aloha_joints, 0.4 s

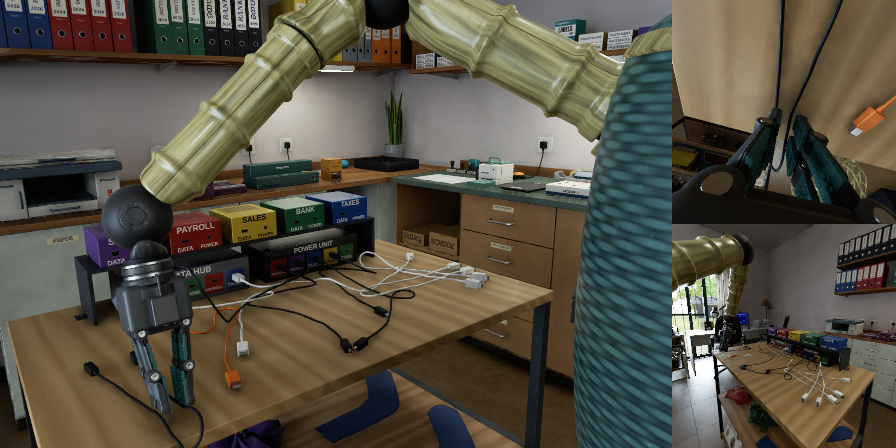R joints 123 -4 42 93 -26 -51 72, 646 187 40, -25 9 -97, -35 -94 0, 18. Torso joints 608. Base. Camera 132 565 398, 54 -81 -23, -84 -55 -2
[2.154, -0.077, 0.737, 1.621, -0.459, -0.891, 1.253, 0.16, 0.608, 0.000, 0.000, 0.000]

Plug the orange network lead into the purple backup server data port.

[2.326, -0.113, 0.740, 1.693, -0.497, -0.861, 1.341, 0.52, 0.609, 0.000, 0.000, 0.000]
